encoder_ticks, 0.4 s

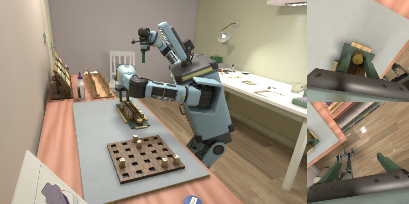R joints 168 62 -105 105 -55 115 -132, 365 -350 1257, 0 0 -100, 0 -100 0, 110. L joints 119 5 -86 81 -85 95 16, 486 -40 1034, 0 0 -100, -87 -49 0, 40. Torso joints 439. Base. Camera 355 1267 1509, -5 -94 -35, -100 3 4
3955,2755,855,3243,1417,3362,541,110,3402,2102,1066,2969,1084,3131,2232,40,439,0,0,2048

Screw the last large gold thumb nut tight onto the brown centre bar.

3955,2755,855,3244,1417,3362,542,110,3440,2107,1094,2962,1116,3170,2227,40,439,0,0,2048
